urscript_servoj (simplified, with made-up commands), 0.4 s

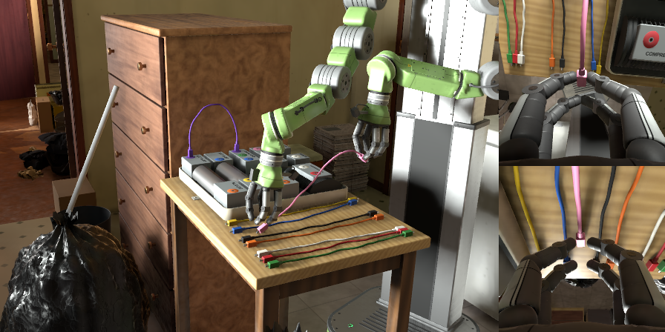R joints -10 25 17 41 21 -87 -37, 627 -121 45, 18 -5 -98, 28 96 0, 14, tips 19 -15 147, 18 15 147, -18 14 147, -18 -15 146. L joints -53 -57 82 78 35 -117 165, 278 -25 169, 13 -4 -99, -27 -96 1, 9, tips 18 12 146, 18 -13 146, -18 -7 144, -18 5 144. Torso joints 814. Base. Camera 1609 809 636, -67 -67 -31, -70 71 0
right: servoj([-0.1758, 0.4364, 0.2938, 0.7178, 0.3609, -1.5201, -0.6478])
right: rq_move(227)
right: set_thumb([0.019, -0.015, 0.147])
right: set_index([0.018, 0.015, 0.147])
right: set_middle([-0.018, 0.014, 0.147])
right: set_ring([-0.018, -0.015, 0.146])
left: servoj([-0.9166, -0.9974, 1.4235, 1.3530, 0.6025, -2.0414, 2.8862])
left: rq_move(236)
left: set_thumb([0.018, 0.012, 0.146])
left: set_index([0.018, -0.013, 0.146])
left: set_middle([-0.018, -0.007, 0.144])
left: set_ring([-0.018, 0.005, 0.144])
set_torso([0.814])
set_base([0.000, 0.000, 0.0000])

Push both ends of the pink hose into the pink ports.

right: servoj([-0.1833, 0.4247, 0.2734, 0.7160, 0.3360, -1.4698, -0.6560])
right: set_middle([-0.018, 0.015, 0.147])
right: set_ring([-0.018, -0.015, 0.147])
left: servoj([-0.9165, -0.9978, 1.4232, 1.3536, 0.6022, -2.0406, 2.8858])
left: rq_move(255)
left: set_thumb([0.018, 0.004, 0.143])
left: set_index([0.018, -0.003, 0.142])
left: set_middle([-0.018, -0.002, 0.141])
left: set_ring([-0.018, 0.001, 0.141])
set_base([0.000, 0.000, -0.0002])
